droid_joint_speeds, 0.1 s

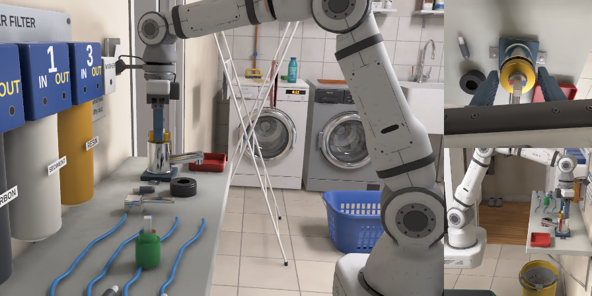R joints 20 19 84 0 76 -26, 566 -180 103, 0 0 -100, 11 -99 0, 57. Torso joints 302. Camera 424 739 311, 0 -97 -25, -100 -1 3

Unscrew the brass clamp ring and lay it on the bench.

[-0.01, 0.01, -0.01, -0.04, 0.03, 1.97, 0.48, 0.000]
